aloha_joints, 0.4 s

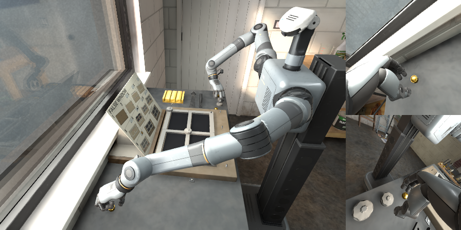R joints 33 116 -58 127 140 -66 -115, 295 -366 24, 0 2 -100, -46 89 2, 54, tips 17 11 123, 27 82 125, 6 82 125, -13 40 67. L joints 80 69 -109 69 80 -27 49, 720 474 26, 2 0 -100, -97 -26 -2, 33, tips 17 -22 123, 26 -72 125, 6 -71 125, -13 -40 67. Torso joints 671. Base. Camera 437 861 718, 12 -81 -57, -99 -13 -1
[1.396, 1.202, -1.899, 1.211, 1.392, -0.470, 0.858, 0.34, 0.017, -0.022, 0.123, 0.026, -0.072, 0.125, 0.006, -0.071, 0.125, -0.013, -0.040, 0.067, 0.570, 2.030, -1.018, 2.209, 2.446, -1.159, -2.004, 0.56, 0.017, 0.011, 0.123, 0.027, 0.082, 0.125, 0.006, 0.082, 0.125, -0.013, 0.040, 0.067, 0.671, 0.000, 0.000, 0.000]

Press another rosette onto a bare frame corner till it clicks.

[1.397, 1.202, -1.899, 1.212, 1.390, -0.470, 0.859, 0.34, 0.017, -0.022, 0.123, 0.025, -0.071, 0.125, 0.006, -0.072, 0.125, -0.013, -0.040, 0.067, 0.553, 2.017, -1.032, 2.189, 2.419, -1.176, -2.044, 0.56, 0.017, 0.011, 0.123, 0.027, 0.082, 0.125, 0.006, 0.082, 0.124, -0.013, 0.040, 0.066, 0.671, 0.000, 0.000, 0.000]
